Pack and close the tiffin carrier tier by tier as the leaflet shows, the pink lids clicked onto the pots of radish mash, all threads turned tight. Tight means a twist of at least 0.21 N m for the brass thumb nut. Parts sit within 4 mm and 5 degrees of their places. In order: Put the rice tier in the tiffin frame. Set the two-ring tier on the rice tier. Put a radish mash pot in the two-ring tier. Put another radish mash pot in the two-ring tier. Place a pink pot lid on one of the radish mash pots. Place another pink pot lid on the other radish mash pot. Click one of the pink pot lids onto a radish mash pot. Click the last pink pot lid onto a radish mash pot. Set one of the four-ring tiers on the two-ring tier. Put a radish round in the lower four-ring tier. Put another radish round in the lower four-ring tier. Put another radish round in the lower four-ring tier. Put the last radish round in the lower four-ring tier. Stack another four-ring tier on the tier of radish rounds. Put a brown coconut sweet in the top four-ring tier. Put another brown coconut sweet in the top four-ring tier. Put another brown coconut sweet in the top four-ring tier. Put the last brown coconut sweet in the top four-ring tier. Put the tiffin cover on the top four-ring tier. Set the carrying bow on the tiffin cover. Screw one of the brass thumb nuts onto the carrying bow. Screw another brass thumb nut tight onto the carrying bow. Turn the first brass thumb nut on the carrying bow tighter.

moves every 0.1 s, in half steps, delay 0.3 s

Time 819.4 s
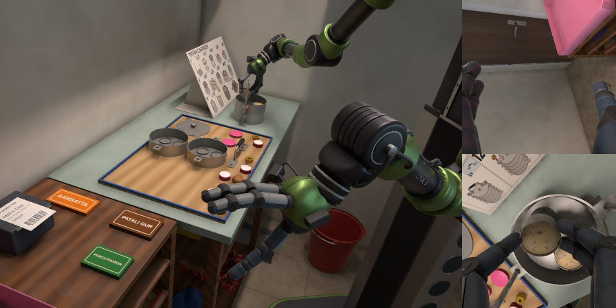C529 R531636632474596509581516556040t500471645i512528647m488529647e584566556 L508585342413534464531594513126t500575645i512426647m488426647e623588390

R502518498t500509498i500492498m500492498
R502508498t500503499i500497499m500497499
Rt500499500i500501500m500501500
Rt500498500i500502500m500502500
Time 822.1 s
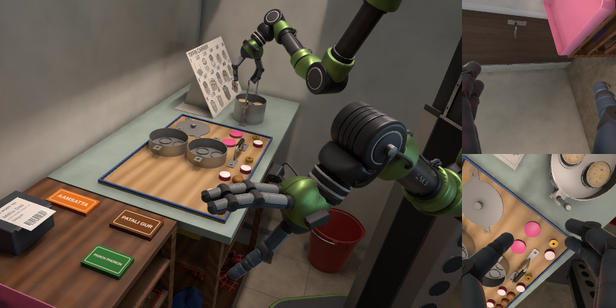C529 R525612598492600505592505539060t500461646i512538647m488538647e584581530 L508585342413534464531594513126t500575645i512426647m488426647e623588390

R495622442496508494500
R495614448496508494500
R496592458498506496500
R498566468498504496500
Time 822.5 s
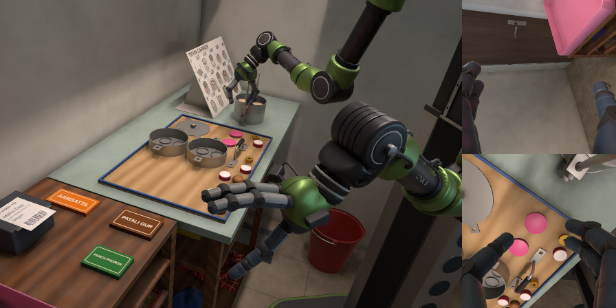C529 R523633587497600502594502534060t500461646i512538647m488538647e587584520 L508585342413534464531594513126t500575645i512426647m488426647e623588390

R499536482
R501516490
hold
hold
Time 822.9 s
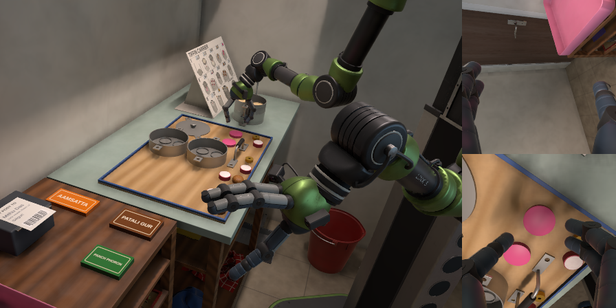C529 R522648580500600500595500531060t500461646i512538647m488538647e588585515 L508585342413534464531594513126t500575645i512426647m488426647e623588390

hold
R502516502
R504532504
R504550504
R504556502502500502500
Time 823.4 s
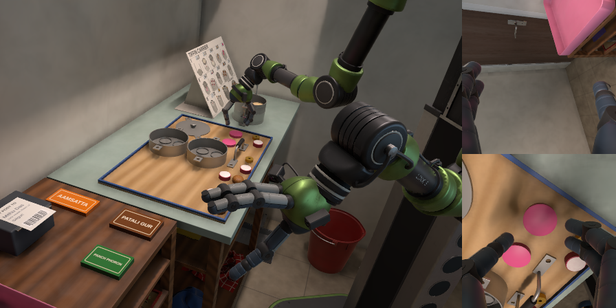C529 R522649579500600500595500531060t500461646i512538647m488538647e589586515 L508585342413534464531594513126t500575645i512426647m488426647e623588390

R502550500
R502536500
R502518500
R502508500
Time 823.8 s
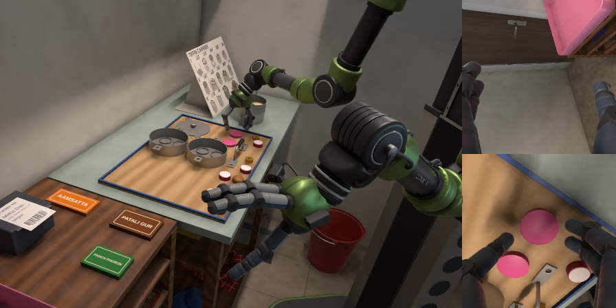C529 R522655580500600500595500531060t500461646i512538647m488538647e588585516 L508585342413534464531594513126t500575645i512426647m488426647e623588390

hold
Rt500504500i500496500m500496500
Rt500511500i500489500m500489500
Rt500505499i500496500m500496500
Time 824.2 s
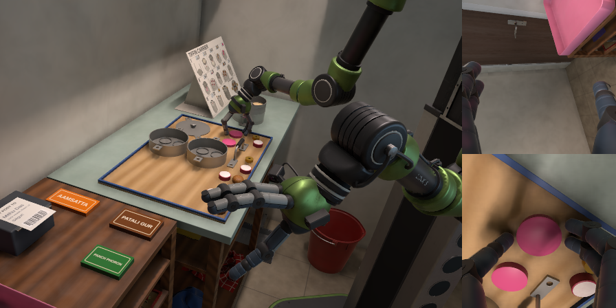C529 R522661580500600501595500531060t500461646i512538647m488538646e588585516 L508585342413534464531594513126t500575645i512426647m488426647e623588390

Rt500511498i500492499m500492499
Rt500514496i500491498m500489498
Rt500513497
Rt500512497i500489498m500488498
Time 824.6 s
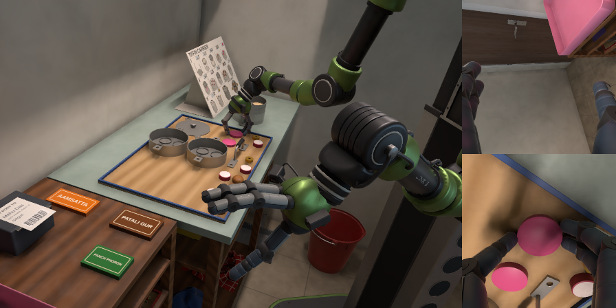C529 R522661580500600501595500531049t500466646i512532647m488533647e588585516 L508585342413534464531594513126t500575645i512426647m488426647e623588390

R502500498
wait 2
R502484500
R502464502
R507434512500502498500
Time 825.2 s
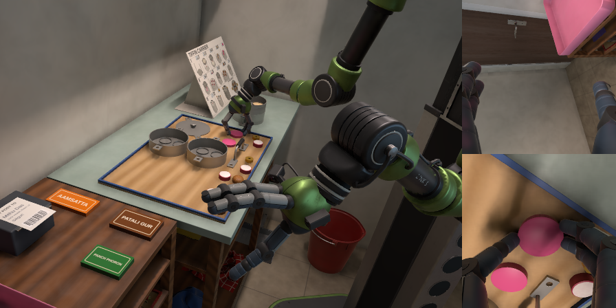C529 R522661580500600501595500531046t500469645i512531646m488533646e588585516 L508585342413534464531594513126t500575645i512426647m488426647e623588390

R511410521500504496500
R516392533500506492500
R521382543498506492500
R523376547497506490500
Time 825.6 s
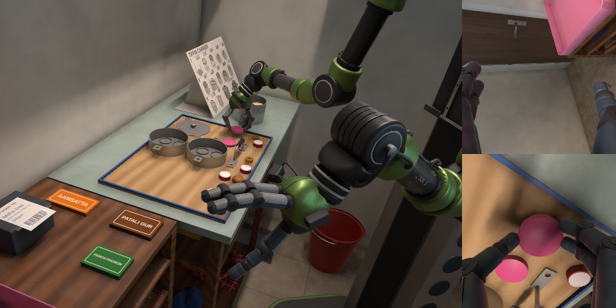C529 R523654581500600501595499530046t500469645i512531646m488532646e588585516 L508585342413534464531594513126t500575645i512426647m488426647e623588390

R523376549497506490500
R523376549499506490500
R523378551497506490500
R527384554497508488500
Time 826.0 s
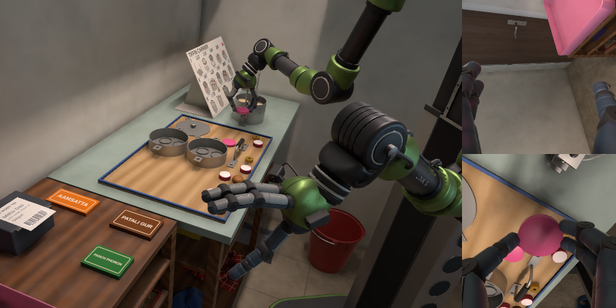C529 R526635588505600500596495527046t500469645i512531646m488532646e587584519 L508585342413534464531594513126t500575645i512426647m488426647e623588390

R530394562497508486500
R537422580497510484500
R544452596495512482500
R546488601495512482500
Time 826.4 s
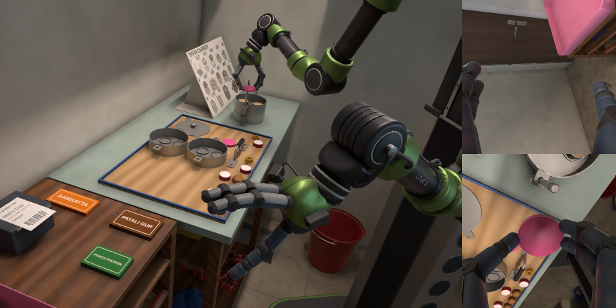C529 R530615597511599498597490523046t500469645i512531646m488532646e583581528 L508585342413534464531594513126t500575645i512426647m488426647e623588390

R542520594495512482500
R537558578497510484500
R530588564499508488500
R525602553499506490500
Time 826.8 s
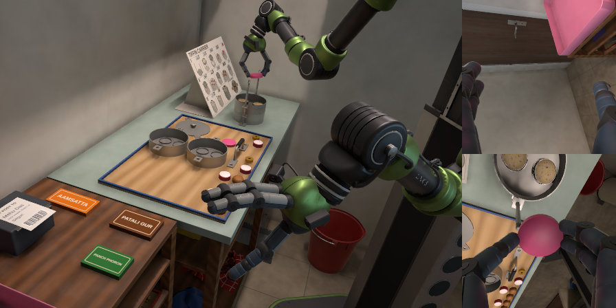C529 R537608613520598494597481517046t500469645i512531646m488532646e579574542 L508585342413534464531594513126t500575645i512426647m488426647e623588390

R523600543500504492500
R518582533
R513560523502502496500
R509534512
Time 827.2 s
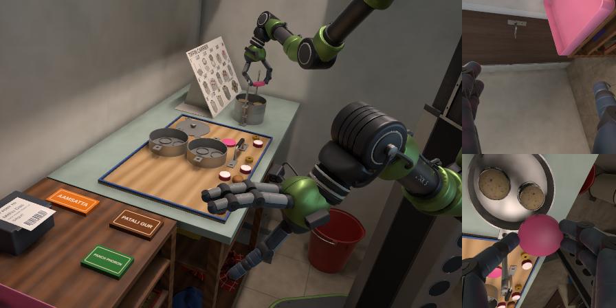C529 R542622624527596491596474513046t500469645i512531646m488532646e578568551 L508585342413534464531594513126t500575645i512426647m488426647e623588390

R504514504
hold
hold
hold
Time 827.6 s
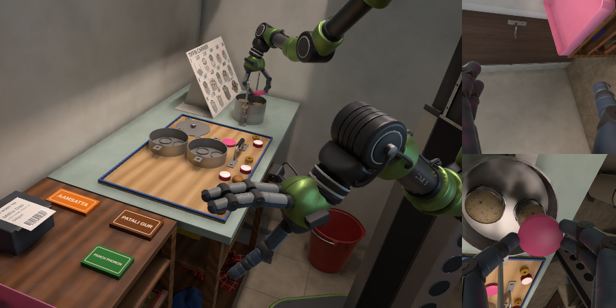C529 R544632628530595490595471512046t500469645i512531646m488532646e577564556 L508585342413534464531594513126t500575645i512426647m488426647e623588390

hold
R502514498500500502500
R500530498
R500540498
R500542498498500500500
